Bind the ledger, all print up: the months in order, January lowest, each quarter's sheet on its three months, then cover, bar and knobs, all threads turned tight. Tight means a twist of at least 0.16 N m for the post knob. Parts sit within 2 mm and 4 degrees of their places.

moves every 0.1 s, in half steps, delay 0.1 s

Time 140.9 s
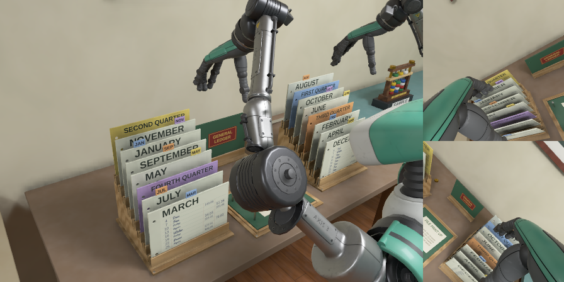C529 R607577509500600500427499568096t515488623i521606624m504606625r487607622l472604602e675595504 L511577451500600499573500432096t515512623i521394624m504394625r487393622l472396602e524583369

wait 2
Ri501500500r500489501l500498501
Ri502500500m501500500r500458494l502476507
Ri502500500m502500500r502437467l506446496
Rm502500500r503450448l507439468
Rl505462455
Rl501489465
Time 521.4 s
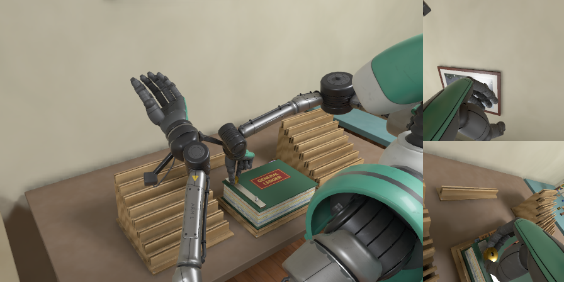C529 R521660485499600500542500591019t512529624i523561625m506564625r489543556l478542551e590591487 L463568435437428527496468405034t515478625i521429625m504428626r487428621l472426610e499628323

R500498500498608499500e445510446
R501498498500564500500t508525491
R501496498500524500500
Rt508523492m500490496
Rt506517495i497492498m500493497
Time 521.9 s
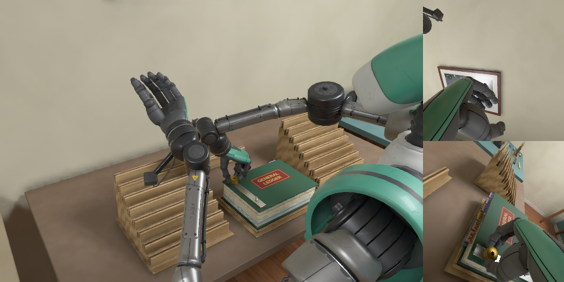C529 R521660485500600501587500549018t513530624i525562625m506565625r489543556l478542551e580595477 L463568435437428527495468405034t515478625i521429625m504428626r487428621l472426610e499628323

R500498500t504511497i498495498m500495498
R500498500500498500500t500503500i500498500m500499500
R500498500500492500500t499500500i501500500m500501500
R500498500500478500500t499499500i501501500m500501500
R500500500497458501500t500499499i500501499m500502499e515480518
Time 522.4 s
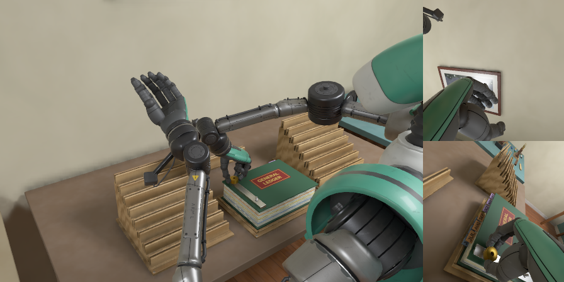C529 R521660485500600501585500553022t513528624i525563626m506567625r489543556l478542551e580594477 L463568435437428527495468405034t515478625i521429625m504428626r487428621l472426610e499628323

R500500500497424501500t500498499i500502499m500502499
R502500501500396500500t500494500i500507500m500506500r500499502l500499501
R503500499500382500500t501495501i499507501r501497503l501497503e562456549
R503500499500380500500t502496501m500502501r500498506l500499504
R503498499498380499500i499502500r500499504l501499503e581460548
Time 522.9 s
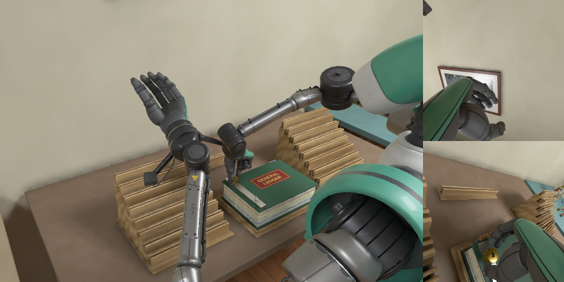C529 R520660485500600500532500595033t513523624i525569625m506572625r490541558l478540552e589587486 L463568435437428527495468405034t515478625i521429625m504428626r487428621l472426610e499628323

R503500499497380501500r500500503l501500505
R502500501497380501500r500500502e594484544
R503502499499380502500r500500502l500500504e594492537
R502500501499384502500r500500502l500500502
R502496501497392501500r500500502e571486517
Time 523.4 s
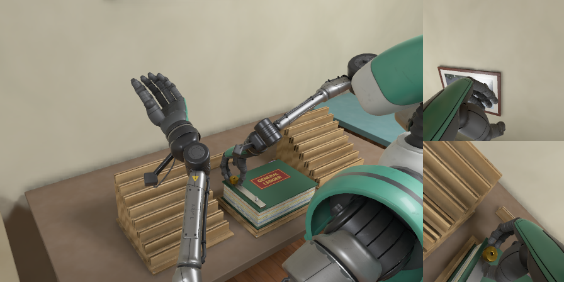C529 R521660484501600500424500565035t514521625i524571625m506572625r490540564l479539559e611581497 L463568435437428527495468405034t515478625i521429625m504428626r487428621l472426610e499629323

R502500501497408501500r500500502e538480506
R499498502496426502500
R498500503497434501500
R498498503497436501500e517536510
R496498502499436502500e515570513
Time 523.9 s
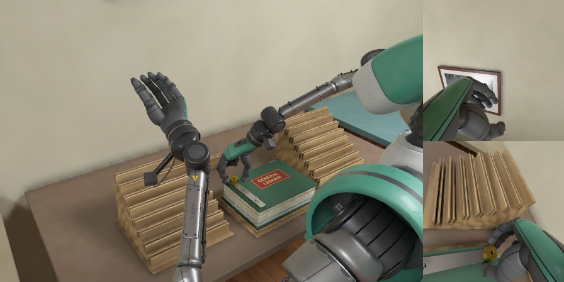C529 R521660484501600500400501502035t515521625i524571625m506572625r490540566l479539560e621578499 L463568435437428527495468405034t515478625i521429625m504428626r487428621l472426610e499628323

R501500503497434501500
R502500501497432501500
R500498500499422502500
R501500498500406500500
R500500500500394500500
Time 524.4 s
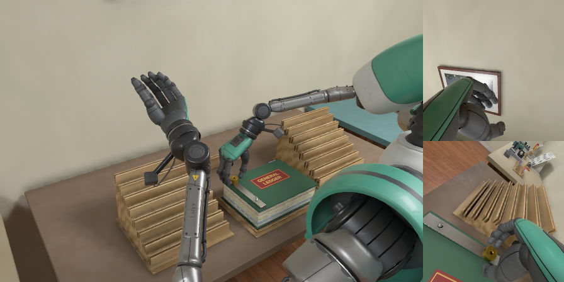C529 R521660485500600501421500438035t515521625i524571625m506572625r490540566l479539560e621593501 L463568435437428527495468405034t515478625i521429625m504428626r487428621l472426610e499628323

R500500500497386501500e402524465
R500500500497380501500
R500500500500378500500
R500500500503378499500
R499498502503378499500e381494402
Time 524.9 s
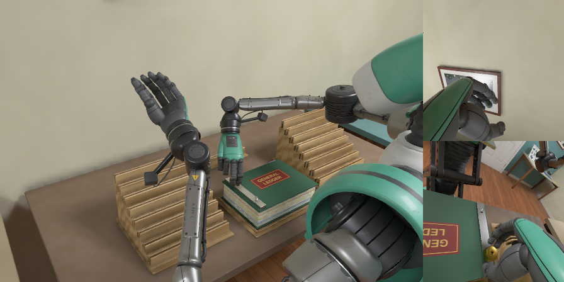C529 R521660485499600499502499400035t515521625i524571625m506572625r490540566l479539560e596601491 L463568435437428527495468405034t515478625i521429625m504428626r487428621l472426610e499628323

R499496502504400498500
R499494502504446498500
R501498503504482498500
hold
hold
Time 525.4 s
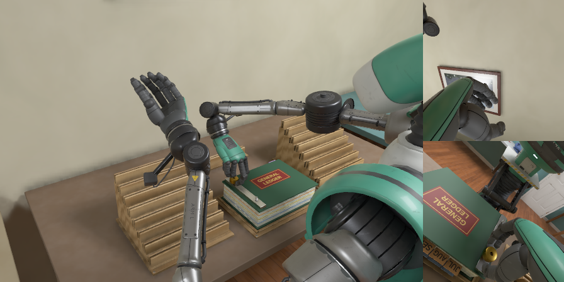C529 R521660485500600499564499423035t515521625i524571625m506572625r490540566l479539560e578600475 L463568435437428527495468405034t515478625i521429625m504428626r487428621l472426610e499628323

Rt500506500i500495500m500495500
hold
R500500500500502500500t500506500i500495500m500494500
R500500500500506500500t500505500i500495500m500494500
R500500500500514500500t500505500i500495500m500499500
